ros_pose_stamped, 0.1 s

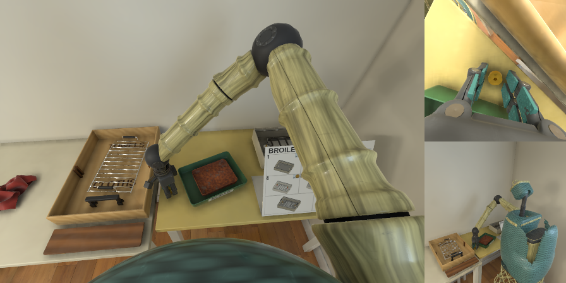R 543 157 28, 0 -1 -100, 89 46 -1, 40. Base. Head -4 47. Camera 130 -6 766, 68 -5 -73, -7 -100 0
pose: {position: {x: 0.5434, y: 0.1571, z: 0.0279}, orientation: {x: -0.521, y: -0.853, z: 0.004, w: 0.000}}
gripper: {position: 0.0403}
base: {forward: 0.0000, left: 0.0000, turn_left: 0.000}
head: {pan: -0.068, tilt: 0.821}

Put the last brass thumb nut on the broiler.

pose: {position: {x: 0.5436, y: 0.1570, z: 0.0208}, orientation: {x: -0.522, y: -0.853, z: 0.003, w: 0.000}}
base: {forward: -0.0001, left: 0.0000, turn_left: 0.000}
head: {pan: -0.068, tilt: 0.823}
